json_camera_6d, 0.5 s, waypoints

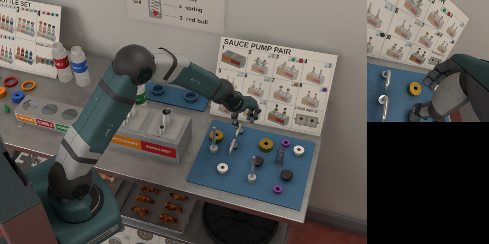R 199 -1 1651, 2 70 71, 82 -43 39, 40, tips 15 19 125, 21 75 125, 4 75 125. Base. Camera 1350, -3 -70 -71
{"arm": {"position": [0.199, -0.001, 1.651], "rotation": [-0.579, -0.571, 0.582, 0.815, -0.426, 0.393], "gripper": 0.040, "thumb": [0.015, 0.019, 0.125], "index": [0.021, 0.075, 0.125], "middle": [0.004, 0.075, 0.125]}, "base": [0.000, 0.000, 0.000]}

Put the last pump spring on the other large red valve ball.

{"arm": {"position": [0.329, 0.064, 1.661], "rotation": [-0.452, -0.628, 0.634, 0.892, -0.345, 0.294], "gripper": 0.040, "thumb": [0.015, 0.019, 0.125], "index": [0.021, 0.074, 0.125], "middle": [0.004, 0.074, 0.125]}, "base": [0.000, 0.000, 0.000]}
